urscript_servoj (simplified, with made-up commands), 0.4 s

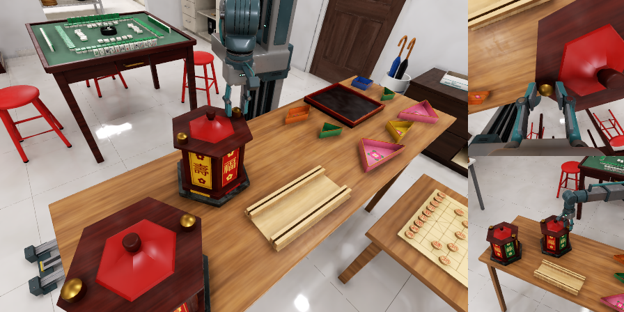R joints -66 101 128 128 0 -101 -22, 334 644 220, 0 0 -100, 100 -3 0, 35. Torso joints 605. Base. Camera 574 1157 577, -31 -65 -69, -92 39 5
servoj([-1.1550, 1.7576, 0.128, 0.128, 0.0033, -1.7564, -0.3875])
rq_move(162)
set_torso([0.605])
set_base([0.000, 0.000, 0.0000])

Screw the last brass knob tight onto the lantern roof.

servoj([-1.1570, 1.7577, 0.128, 0.128, -0.0034, -1.7562, -1.4531])
set_base([0.000, 0.000, 0.0001])
